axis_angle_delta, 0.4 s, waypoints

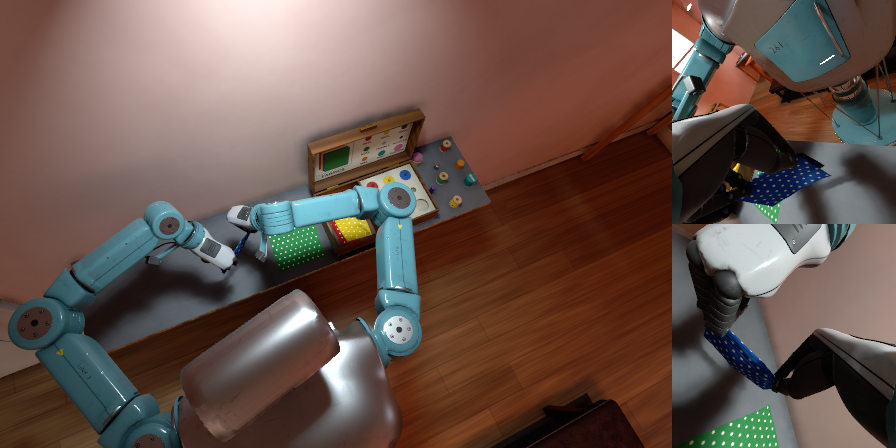R 487 -43 161, 6 -7 -100, 77 64 0, 0, tips 12 37 125, 17 48 125, 6 45 63. L 413 41 162, 6 -6 -100, 72 70 0, 0, tips 13 -36 126, 17 -50 125, 7 -45 65. Base. Camera 77 -26 1136, 32 -23 -92, -40 -91 9

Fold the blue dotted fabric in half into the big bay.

right position: 1.1 0.7 1.2; rotation: -0.08 -0.12 0.99 14.8; thumb: 0.5 2.0 -0.7; index: 0.3 -1.3 -0.6; middle: 0.0 -0.1 0.1
left position: -1.0 -1.6 1.2; rotation: 0.03 0.05 1.00 14.7; gripper: 0.1; thumb: 0.2 -1.1 -0.3; index: 0.1 0.9 -0.3; middle: 0.0 0.0 0.0
base: 0.0 -0.1 0.0
